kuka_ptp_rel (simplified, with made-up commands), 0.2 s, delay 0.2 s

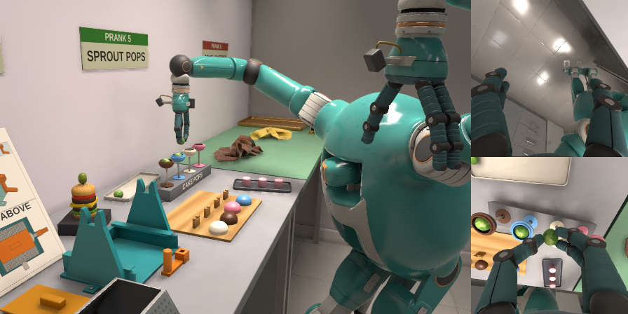R joints 140 97 -108 94 -70 91 -43, 483 -429 1012, 1 0 -100, -42 -91 0, 16, tips 0 -17 145, 12 17 146, -12 17 146. L joints 47 135 -1 100 -43 103 -70, 345 398 1166, 0 0 -100, 0 -100 0, 126, tips 0 75 145, 12 -74 147, -12 -74 147. Torso joints 403. Base. Camera 758 812 1283, -35 -90 -26, -94 35 3

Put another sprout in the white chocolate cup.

R: PTP_REL {A1 -0.05, A2 1.14, A3 0.25, A4 1.26, A5 -0.28, A6 0.19, A7 0.24}
R: GRIP(1.3)
